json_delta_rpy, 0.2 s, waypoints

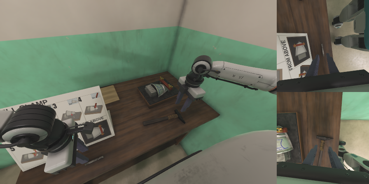R 361 -383 124, 0 0 -100, -99 12 0, 46. L 310 134 123, 0 0 -100, -100 -1 0, 30. Base. Head -22 44. Camera 146 -31 557, 67 -27 -69, -38 -93 0

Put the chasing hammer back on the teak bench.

{"done": true}
